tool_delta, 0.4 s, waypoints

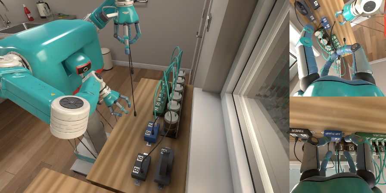R -125 537 514, 59 80 -13, 69 -42 58, 48, tips 0 -30 123, 31 0 123, 0 31 123, -32 0 123. L -70 207 547, 0 100 -2, -100 0 -4, 0, tips 0 6 111, 75 0 122, 0 -6 111, -76 0 122. Base. Camera 672, -2 66 75, 100 4 0

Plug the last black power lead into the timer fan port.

R477521536500500500475t500513496i482500494m500482494r518500494 L500500500t500493494i501500500m500512491r500500500 B500500500
